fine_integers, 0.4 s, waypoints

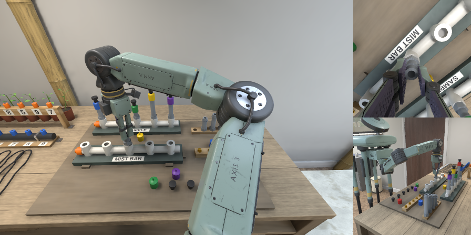R 642 189 142, 0 0 -100, 69 73 0, 18. Base. Head 0 35. Camera 244 0 489, 81 0 -58, 0 -100 0
64221,18872,14162,11620,29173,-47,1840,0,0,0,25,6180

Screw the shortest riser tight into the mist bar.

64202,18877,14168,17772,25890,-47,2857,-9,1,1,45,6162
